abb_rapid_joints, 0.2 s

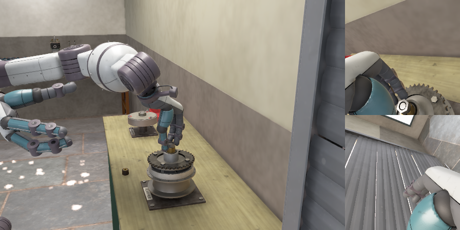R joints 58 40 22 143 6 -98 138, 618 -521 358, 99 -3 11, 1 -91 -41, 119, tips 21 -14 152, 30 130 154, 6 130 155. L joints 137 -13 -92 52 68 -110 114, 847 -238 169, 0 0 -100, -56 -83 0, 32, tips 21 -31 153, 29 -84 154, 6 -84 154. Torso joints 278. Base. Camera 765 -1168 541, 9 95 -30, 100 -10 -1
T_ROB_R: MoveAbsJ [57.7,39.5,21.6,143.1,5.9,-98.3,138.1], vmax, fine, tool0;
T_ROB_R: g_MoveTo 119.0;
T_ROB_R: Set_thumb [21.3,-13.6,151.9];
T_ROB_R: Set_index [29.9,129.6,153.6];
T_ROB_R: Set_middle [5.7,130.3,154.5];
T_ROB_L: MoveAbsJ [136.7,-13.4,-92.4,52.2,67.7,-110.1,114.5], vmax, fine, tool0;
T_ROB_L: g_MoveTo 32.5;
T_ROB_L: Set_thumb [21.4,-31.1,152.8];
T_ROB_L: Set_index [29.4,-83.8,154.3];
T_ROB_L: Set_middle [5.6,-84.2,153.9];
Set_torso [277.6];
Set_base [0.0,0.0,0.0];

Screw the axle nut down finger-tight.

T_ROB_R: MoveAbsJ [59.1,40.1,21.5,143.0,6.5,-99.2,138.1], vmax, fine, tool0;
T_ROB_R: Set_thumb [21.2,-13.5,151.9];
T_ROB_R: Set_index [30.0,129.5,153.6];
T_ROB_R: Set_middle [5.7,130.2,154.5];
T_ROB_L: MoveAbsJ [138.7,-10.0,-93.6,58.5,68.2,-104.9,108.1], vmax, fine, tool0;
T_ROB_L: g_MoveTo 32.3;
T_ROB_L: Set_thumb [21.3,-31.6,152.7];
T_ROB_L: Set_index [29.4,-83.5,155.0];
T_ROB_L: Set_middle [5.6,-84.3,153.9];
Set_torso [270.0];
Set_base [-0.1,0.0,0.0];
